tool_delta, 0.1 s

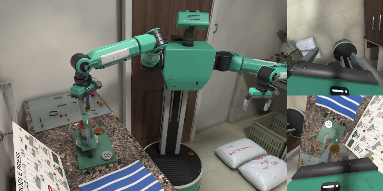R -236 520 830, -1 100 0, -45 0 -89, 29. L 641 626 1045, 0 100 0, -100 0 -7, 110. Base. Camera 814, 2 47 88, 100 -3 0

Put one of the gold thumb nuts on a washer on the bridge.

R509504519500500495472 L500500500500500500500 B500500500
